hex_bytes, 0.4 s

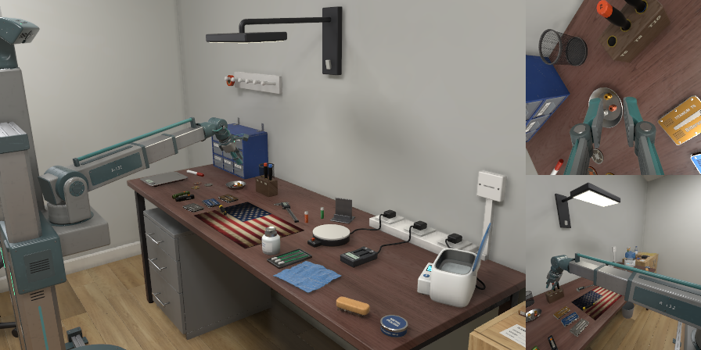R -134 601 2307, 38 82 44, -7 50 -86, 22. Base. Camera 786, -1 28 96, 100 3 0

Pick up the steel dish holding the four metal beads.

5FE7C69B78647EE7E1DA6800800800
